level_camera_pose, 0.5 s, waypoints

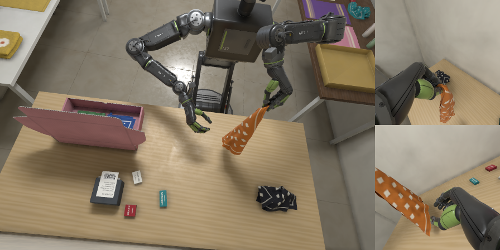R 184 875 414, 88 34 -33, -35 -1 -94, 26, tips 15 26 125, 21 67 126, 4 67 125, -13 68 121, -28 70 109. L 335 583 355, -23 86 -46, -88 1 47, 0, tips 13 -38 125, 20 -50 125, 4 -48 126, -13 -47 122, -28 -49 109. Base. Camera 1082, 9 90 42, 100 -10 0
R546719354588534467465499406026t500500500i500500500m500500500r500500500l500500500 L584646339477586454412501547000t500500500i500500500m500500500r500500500l500500500 B500500500

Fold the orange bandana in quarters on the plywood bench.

Rt500499500i500501500r500499500 L583646339484588455429522567000t504480493i500511495m500505498l500499500
